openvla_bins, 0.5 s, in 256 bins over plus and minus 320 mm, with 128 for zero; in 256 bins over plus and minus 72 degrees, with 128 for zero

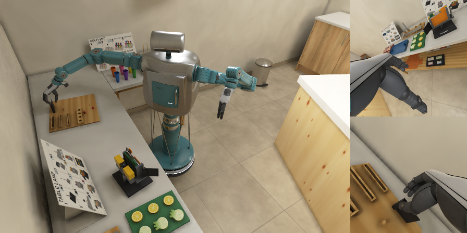R -878 -107 1630, -8 78 62, -81 31 -50, 26, tips 15 26 125, 24 68 126, 6 68 126. L 268 -35 1309, -3 75 66, 34 -61 71, 96, tips 15 12 123, 21 -106 124, 4 -106 125. Base. Camera 1129, 3 -75 -66

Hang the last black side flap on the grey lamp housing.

116 124 137 127 148 145 70 128 128 128 128 128 128 128 128 128 128 128 128 128 128 128 255 128 128 128 128 128 128 128 128 128 128 128 128
